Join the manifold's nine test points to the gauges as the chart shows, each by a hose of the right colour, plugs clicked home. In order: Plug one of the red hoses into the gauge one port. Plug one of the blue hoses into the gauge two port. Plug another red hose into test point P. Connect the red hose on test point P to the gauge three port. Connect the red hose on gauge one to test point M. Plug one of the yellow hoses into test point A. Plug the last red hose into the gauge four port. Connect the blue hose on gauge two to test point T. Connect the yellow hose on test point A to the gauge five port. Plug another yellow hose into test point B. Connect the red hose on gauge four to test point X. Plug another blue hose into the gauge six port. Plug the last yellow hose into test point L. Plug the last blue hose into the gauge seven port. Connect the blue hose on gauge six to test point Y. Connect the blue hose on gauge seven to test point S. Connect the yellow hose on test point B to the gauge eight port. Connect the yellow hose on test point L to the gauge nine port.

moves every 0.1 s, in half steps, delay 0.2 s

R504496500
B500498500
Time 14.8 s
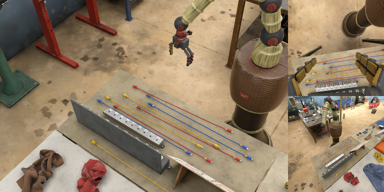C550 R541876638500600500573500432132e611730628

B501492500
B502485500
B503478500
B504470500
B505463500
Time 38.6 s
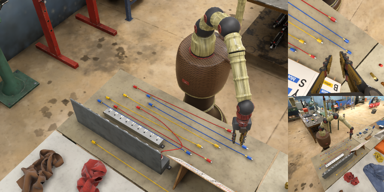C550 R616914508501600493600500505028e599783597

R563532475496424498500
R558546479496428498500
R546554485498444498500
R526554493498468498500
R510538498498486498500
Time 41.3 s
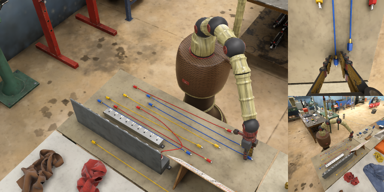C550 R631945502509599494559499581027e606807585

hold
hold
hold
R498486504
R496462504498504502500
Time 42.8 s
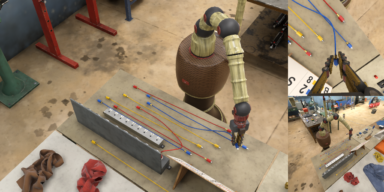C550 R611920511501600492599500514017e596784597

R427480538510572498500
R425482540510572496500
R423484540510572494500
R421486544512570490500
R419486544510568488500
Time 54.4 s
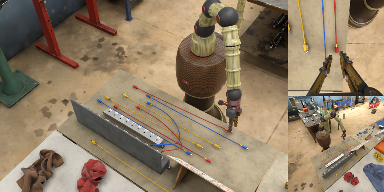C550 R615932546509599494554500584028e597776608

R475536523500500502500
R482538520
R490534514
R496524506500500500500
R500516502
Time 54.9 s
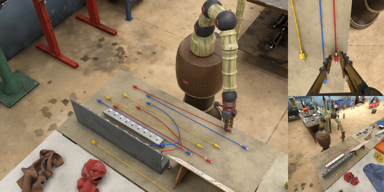C550 R610941551508599494554500584028e595780606

R500512504
hold
R500498502
hold
hold
R500498502500500500472
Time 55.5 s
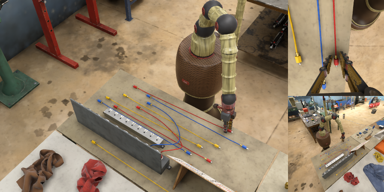C550 R610945551508599495554500584028e595784603

hold
hold
hold
hold
hold
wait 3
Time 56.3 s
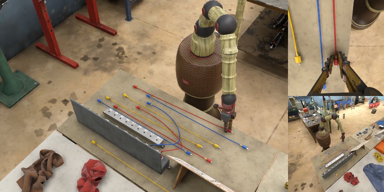C550 R610945551509599495554500584018e595784603

hold
R498482504
R498458504500504500500
R490432506500518500500
R476416507500538500500
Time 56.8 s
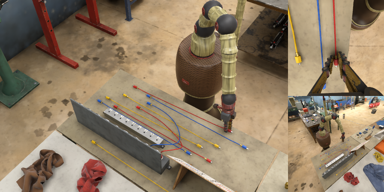C550 R610944551508599494554500584017e595783604

R464416509502556500500
R454430513504570502500
R450446513504576502500
R446460511504580502500
R444468509506580502500
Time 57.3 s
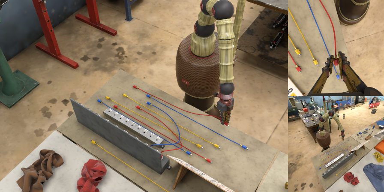C550 R602925552506600492583500556017e591769615

R442472511508580502500
R440478511508580500500
R436480509508580500500
R432482508510578498500
R430484506512578496500
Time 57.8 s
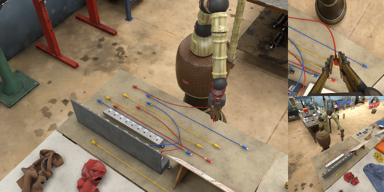C550 R587917555500600496599499484017e584764620

R428486506512576492500
R424486506510574490500
R420486506508574486500
R420488508508572484500
R420490508508570480500
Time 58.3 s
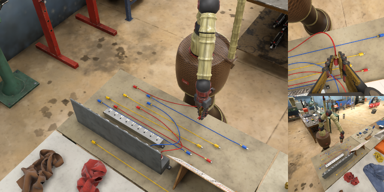C550 R567913555507600505562500422017e572764619

R420490506507568478500
R420490506503568476500
R420490506499568474500
R424492508495566470500
R426494508491564470500
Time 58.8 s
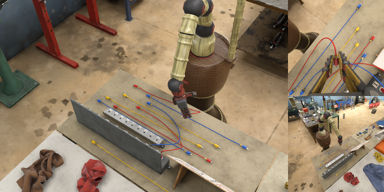C550 R545911556529596500500500400017e554767620

R430494508485562470500
R436496509481562470500
R442498507477562469500
R446498505471560471500
R450500503467558475500
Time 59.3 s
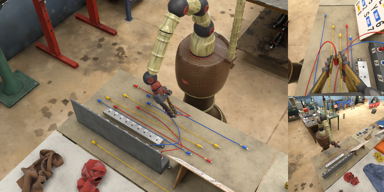C550 R524910557547582467443500418017e535771628

R454504501465556477500e451538523
R458508493460556481500e452548511
R460512485458556483500
R467520471456554487500
R469526455454554493500
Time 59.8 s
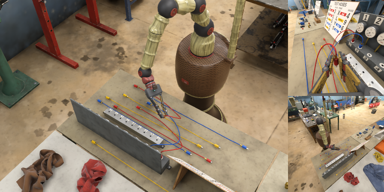C550 R510910556534553422408500460017e522780636

R473536437460548499500
R480544424466540501500
R490544426476528503500
R497538444486516502500
R503524466494508502500
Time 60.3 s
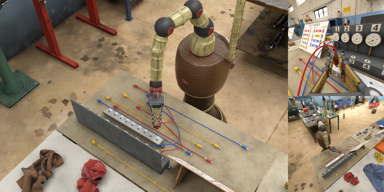C550 R500919541497517402400500504017e518805624

R506508486
hold
hold
hold
hold
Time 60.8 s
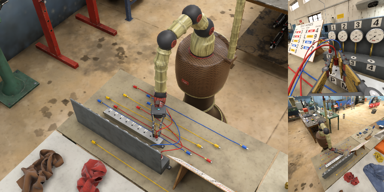C550 R499925533488510401401500512017e520816615

R502506504
R502516506
R502516506
R500512502
R500508502
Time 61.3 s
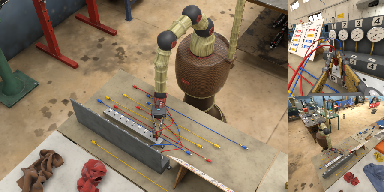C550 R500927533489510401401500512017e520817615

R502510504
R504514504
R504520506
R504522506
R506524506
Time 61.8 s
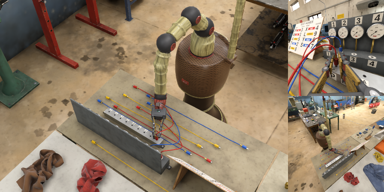C550 R500930533488509401401499512017e519821614

R506526504
R506522504
hold
R504516504
R504510504
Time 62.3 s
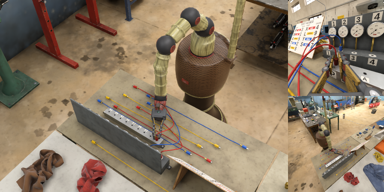C550 R500932533488507401401499512017e519825613

R502502502
R502498502
R502494502
R502494502
hold
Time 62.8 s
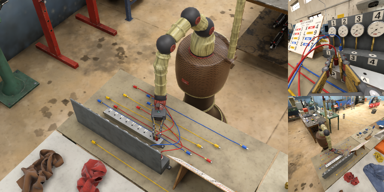C550 R500932533489510401401499511017e519823614

hold
R500494502500498498511
hold
hold
hold
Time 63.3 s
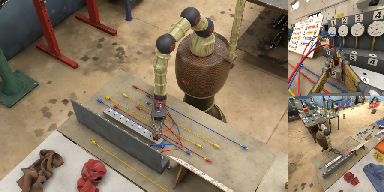C550 R499932533489511401401500511017e519822614

hold
hold
R502494514
R505490538
R507480564502500498500
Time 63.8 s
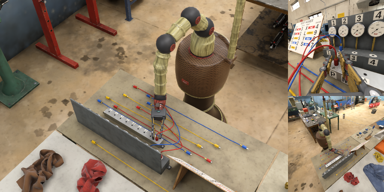C550 R500932533489511401401500511028e519822614

R508468586504496498500
R504456598508492498500
R498450604514488498500
R490448604522482499500
R480452602528476499500
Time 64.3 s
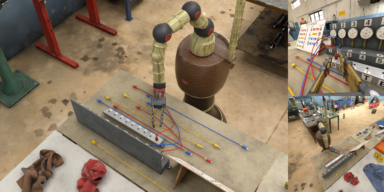C550 R501925554493516402400501508028e514812626

R472460599534472501500
R464470595540470503500
R458478591544468505500
R456486589546466509500
R454492589548466511500
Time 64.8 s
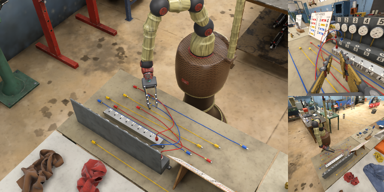C550 R494914581513545412401500485028e512786652

R454496587548468515500
R454498587546466517500
R454500587544466519500
R452502587541466523500
R454504587541466525500
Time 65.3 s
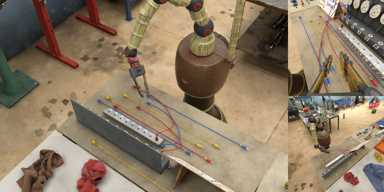C550 R481914605528578444410500456028e515772660

R456506589539466527500
R458510589537466529500
R458516589535466531500
R458522591533468533500
R462534585529470533500
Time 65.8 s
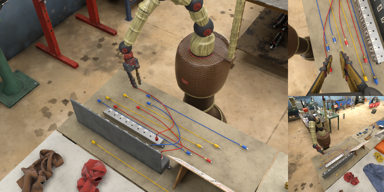C550 R469917629517597482428500431028e517767661

R468546575525472531500
R477552553517480522500
R489550530510488514500
R496536512506494508500
R500516502
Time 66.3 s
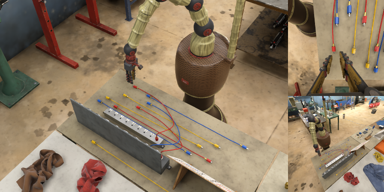C550 R459929648494600504445500416028e515769662

hold
hold
hold
hold
R522510493
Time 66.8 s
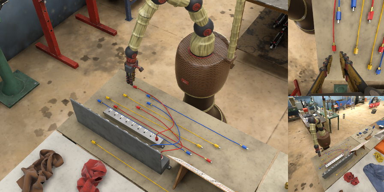C550 R459933649492600505447500415028e513772661

R542524485
R548534483500500502500
R536534485
R522530493
R508524498
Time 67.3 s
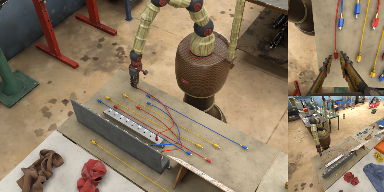C550 R467939646491599506447500415028e513775658

R502518500
R502514502
hold
hold
R502498500
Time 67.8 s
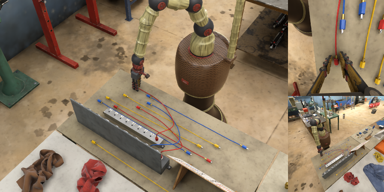C550 R468945646491599505447500415028e511780656

R502500500
R502502500
R502496500
hold
hold
hold
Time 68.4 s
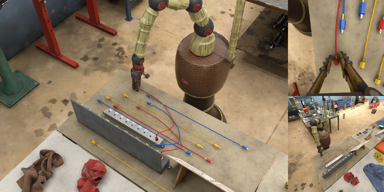C550 R468945646491599505447500415028e511780656

hold
hold
R502498502500500500472
hold
hold
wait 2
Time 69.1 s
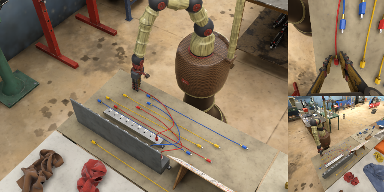C550 R468945646491599505447500415028e511780656

R502496500502500502500
hold
R502496500500500500500
R504490498
R504470496500502498500
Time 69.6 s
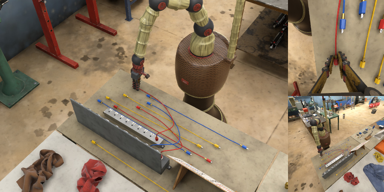C550 R468945646490599506447500415017e511780656

R502444488498504496500
R503422468492510490500
R503416446488516484500
R506422424483522476500
R506434408477526471500
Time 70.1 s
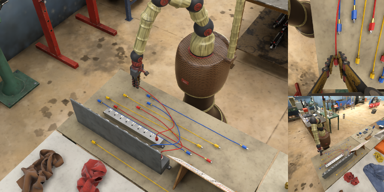C550 R468935643494600504443500418017e515772657

R508446400471528471500
R508456398467530471500
R508462398465532471500
R508468396463534473500
R508474396459534477500
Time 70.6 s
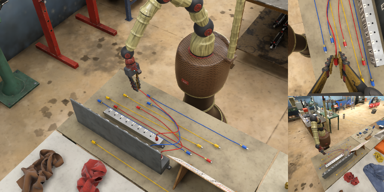C550 R470918618517597482426500433017e517768655

R512478398456534479500
R512482400456534479500
R512484400454534481500
R512488398452532485500
R512492398454534489500
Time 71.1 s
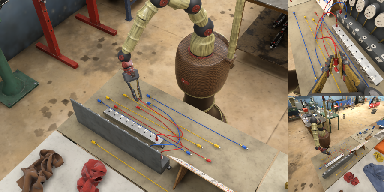C550 R473912590526578444409500459017e513774653

R512496398454534491500
R512500398454532495500
R510506396456530497500
R509512392458530499500
R507518390462528501500
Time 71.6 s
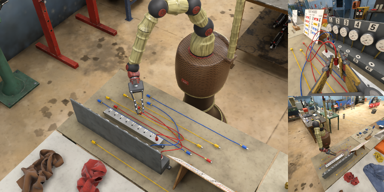C550 R476910562512545412401500486017e510786645

R503522390470524501500
R498526396476518501500
R498530408484512502500
R498530432490508502500
R497522458
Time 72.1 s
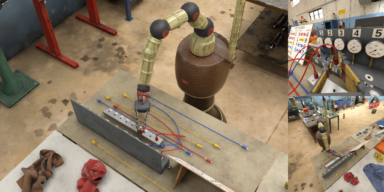C550 R477916532492515402400500508017e511807624

R498512484
hold
hold
hold
R500504506498500498500
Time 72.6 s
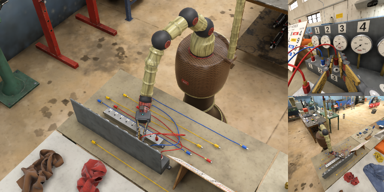C550 R476921521489511401401499511017e513817617

R500510508496500498500
R500512508
R500510504
R500508504
R502510504
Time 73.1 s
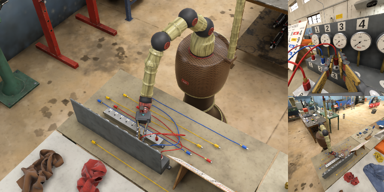C550 R476923522489510401401500511017e512819617

R504516504
R504520506
R504522506
R506524506
R506526506
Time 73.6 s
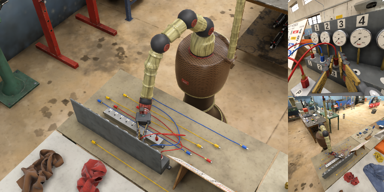C550 R476926522489508401401500511017e511823616

R506526506
hold
R504516506
R504510504
R502504504
